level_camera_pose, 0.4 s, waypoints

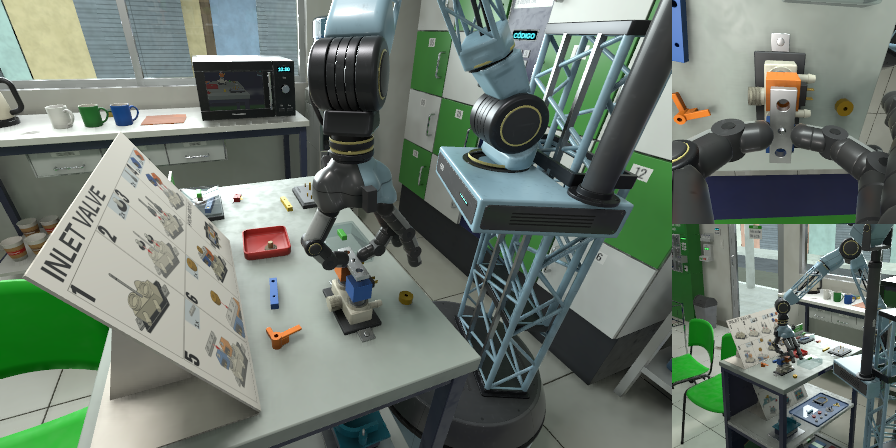R 37 322 437, 7 100 1, 94 -6 35, 14, tips 0 -22 158, 30 97 175, 0 16 160, -30 95 176. Camera 427, 1 50 86, 100 -2 0
R509580359507600501594494535014t500500500i500500500m500500500r500500500

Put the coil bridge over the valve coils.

R509581359508600501593492535000t500505497m500492496
